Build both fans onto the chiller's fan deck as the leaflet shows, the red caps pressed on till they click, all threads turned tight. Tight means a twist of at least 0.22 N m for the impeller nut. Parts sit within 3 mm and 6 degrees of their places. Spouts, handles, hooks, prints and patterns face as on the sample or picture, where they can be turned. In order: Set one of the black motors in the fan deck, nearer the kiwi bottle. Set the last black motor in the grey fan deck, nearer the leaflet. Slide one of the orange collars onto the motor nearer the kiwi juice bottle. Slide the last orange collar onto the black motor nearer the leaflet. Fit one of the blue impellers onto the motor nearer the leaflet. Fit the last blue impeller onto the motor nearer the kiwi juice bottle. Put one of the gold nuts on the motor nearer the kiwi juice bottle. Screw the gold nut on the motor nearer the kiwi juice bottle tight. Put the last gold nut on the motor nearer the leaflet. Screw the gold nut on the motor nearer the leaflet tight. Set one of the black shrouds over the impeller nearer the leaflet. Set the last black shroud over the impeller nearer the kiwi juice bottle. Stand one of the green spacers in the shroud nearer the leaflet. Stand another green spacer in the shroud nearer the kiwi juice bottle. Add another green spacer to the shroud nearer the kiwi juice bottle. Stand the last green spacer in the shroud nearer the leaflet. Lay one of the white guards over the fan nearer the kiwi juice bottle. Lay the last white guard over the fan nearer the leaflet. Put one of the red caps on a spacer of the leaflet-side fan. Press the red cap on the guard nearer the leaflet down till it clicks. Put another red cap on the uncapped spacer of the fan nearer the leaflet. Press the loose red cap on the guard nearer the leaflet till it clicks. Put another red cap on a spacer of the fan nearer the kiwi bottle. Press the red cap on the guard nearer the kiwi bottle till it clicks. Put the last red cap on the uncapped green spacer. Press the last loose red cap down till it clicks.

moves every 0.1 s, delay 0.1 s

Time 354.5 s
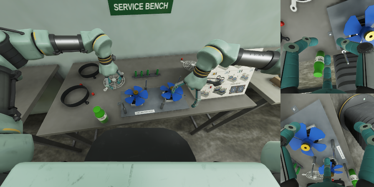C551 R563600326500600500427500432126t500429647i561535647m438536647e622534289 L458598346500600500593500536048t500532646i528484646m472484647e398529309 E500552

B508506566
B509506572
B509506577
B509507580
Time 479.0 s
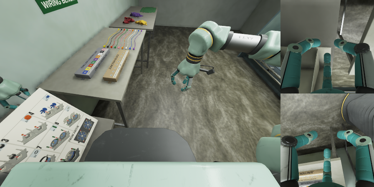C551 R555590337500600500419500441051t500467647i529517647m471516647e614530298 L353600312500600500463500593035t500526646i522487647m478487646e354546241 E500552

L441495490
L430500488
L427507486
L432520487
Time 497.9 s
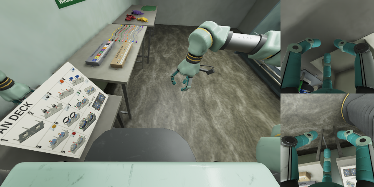C551 R555590337500600500419500441051t500467647i529517647m471516647e614530298 L353608316500600500519500598035t500526646i522487647m477487647e354548245 E500552

L481491495500501502500
L461491491501503504500
L445494488501505507500
L434498485501507510500
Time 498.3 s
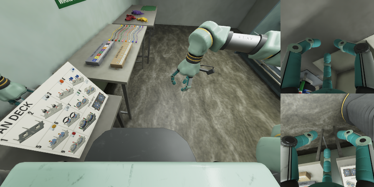C551 R555590337500600500419500441051t500467647i529517647m471516647e614530298 L346607315498600501521500598035t500526646i522487647m477487647e354548243 E500552

L429501484501508512500
L427504484501509513500
L427507484501509513500
L428511484501508512500
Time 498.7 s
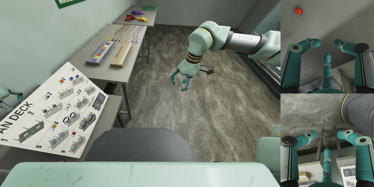C551 R555590337500600500419500441051t500467647i529517647m471516647e614530298 L327607311488599502528501596035t500526646i522487647m477487647e354548242 E500552

L430516485500506511500
L440527487500504508500
L452538489
L470544492
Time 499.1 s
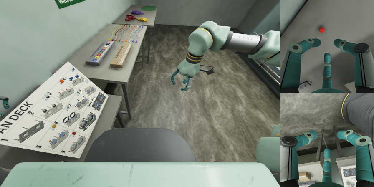C551 R555590337500600500419500441051t500467647i529517647m471516647e614530298 L305612307478597504535504594035t500526646i522487647m477487647e354549244 E500552

L484541495
L495528497
L499515498
hold
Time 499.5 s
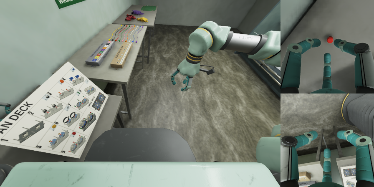C551 R555590337500600500419500441051t500467647i529517647m471516647e614530298 L297625305476597504535505593035t500525646i522487647m477487647e355553249 E500552

hold
hold
hold
L502505500
L502512500
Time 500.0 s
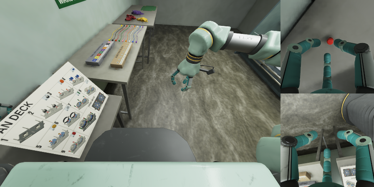C551 R555590337500600500419500441051t500467647i529517647m471516647e614530298 L297627305475597504535505593035t500525646i522487647m477487647e355553250 E500552

L502521501
L501526500t500497500i497502500m504502500
L501524500t500489500i490506500m511506500
L501519499t500489500i490506500
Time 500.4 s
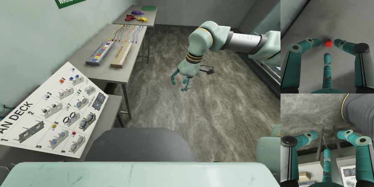C551 R555590337500600500419500441051t500467647i529517647m471516647e614530298 L297634306476597504535505593033t500524646i521488647m479488647e356557253 E500552

L501510499t500498500i497502499m503502499
L502504499t500495498i492505496m508505496
Lt500491496i488507494m511507494
Lt500489496i487507494m513507494
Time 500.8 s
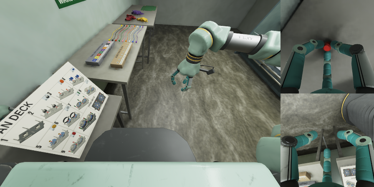C551 R555590337500600500419500441051t500467647i529517647m471516647e614530298 L297638306475597504535505593016t500517646i514493645m487493645e357558254 E500552

hold
Lt500491496
Lm511506494
hold
L501498499
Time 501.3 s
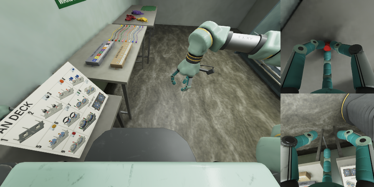C551 R555590337500600500419500441051t500467647i529517647m471516647e614530298 L296638306475597504535505593014t500515646i514493646m488493646e356558254 E500552

L501488499
L501473499
L501452499t500493497i490505495m509505496
L504436499t500494497i491504496m507504496
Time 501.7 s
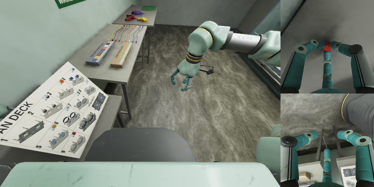C551 R555590337500600500419500441051t500467647i529517647m471516647e614530298 L297634306476597504535505593014t500515646i513493646m488493646e357557253 E500552

L513430500
L526434502m508504496
L544453506i490506495m509505495
L560474509500501500500t500493497m511505495
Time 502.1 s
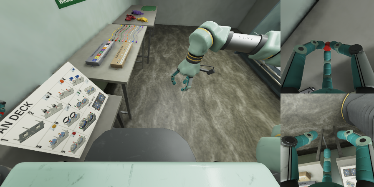C551 R555590337500600500419500441051t500467647i529517647m471516647e614530298 L303612307475597504535505593014t500515646i513492646m487493646e354549244 E500552

L570495512t500492496i488507493m512506494
L575508512
L577516512500501499500
L576520512500502499500t500495498i492505496m508504496
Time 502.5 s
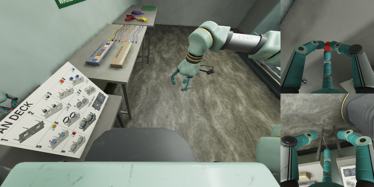C551 R555590337500600500419500441051t500467647i529517647m471516647e614530298 L321612311475597504536505593014t500515646i513493646m487493646e354548240 E500552

L576524512
L573525511500502500500
L564524510i491504496
L552520508
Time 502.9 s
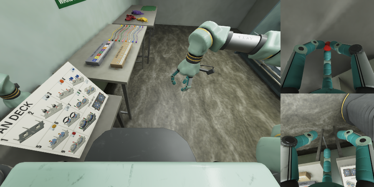C551 R555590337500600500419500441051t500467647i529517647m471516647e614530298 L344620315475597505538505592014t500516646i513493646m487493646e354549242 E500552

L534513504e502503515
hold
hold
L503499499
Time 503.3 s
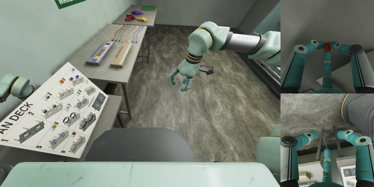C551 R555591337500600500419500441051t500467647i529517647m471516647e614530298 L354625316475597505538505592014t500516646i513493646m487493646e354551246 E500552

hold
hold
hold
B496501502
B488502506
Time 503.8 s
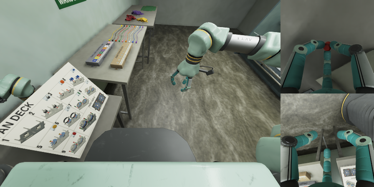C551 R555591337500600500419500441051t500467647i529517647m471516647e614530298 L355625316475597505538505592014t500516646i513493646m487493646e354551246 E500552

B478503510
B470504515
B461505519
B454506522
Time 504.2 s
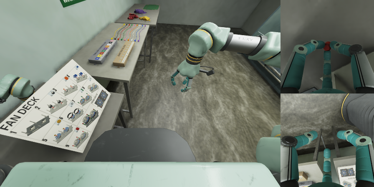C552 R555591335500600499419500441051t500467647i529517647m471516647e614530295 L354625315475597504538506592014t500516646i513493646m487493646e354551243 E500552

B447507525
B441508528
B436509531
B433509533
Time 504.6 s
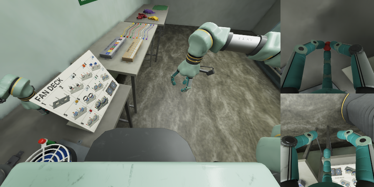C552 R555591336500600500419500441051t500467647i529517647m471516647e612530295 L354625316475597505538505592014t500516646i513493646m487493646e353551240 E500552

B430509535
B427509535
Li491505495m508503497 B426509535
B427509535
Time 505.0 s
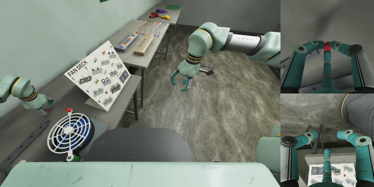C552 R555591336500600500419500441051t500467647i529517647m471516647e614530297 L355625316476597505538505592014t500516646i513493646m487493646e355551245 E500552

B429508535
B432508533
B436508531
B441508529
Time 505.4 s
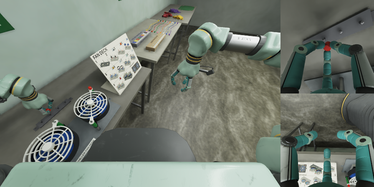C551 R555591337500600500419500441051t500467647i529517647m471516647e613530297 L355625317475597505538505592014t500516646i513493646m487493646e354551242 E500552

B447507526
B454506523
B461506519
B469505515
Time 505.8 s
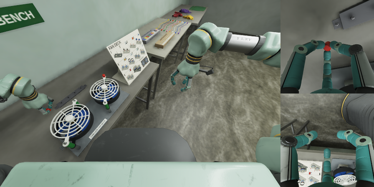C551 R555591337500600500419500441051t500467647i529517647m471516647e613530298 L355625317476597505538505592014t500516646i513493646m487493646e355552245 E500552

B477503511
B487502506
hold
hold
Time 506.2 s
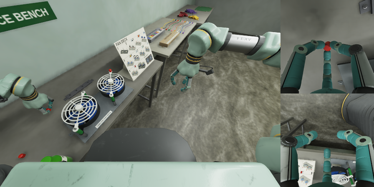C551 R555591338500600500419500441051t500467647i529517647m471516647e614530300 L355625318475597505538505592014t500516646i513493646m487493646e355552249 E500552

hold
hold
hold
hold
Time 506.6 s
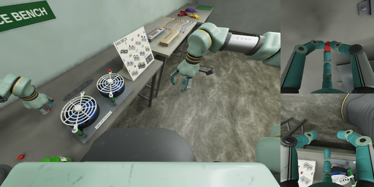C552 R555592337500600499419500441051t500467647i529517647m471516647e614530297 L355625316475597504538506592014t500516646i513493646m487493646e354551246 E500552

hold
hold
hold
L504487501
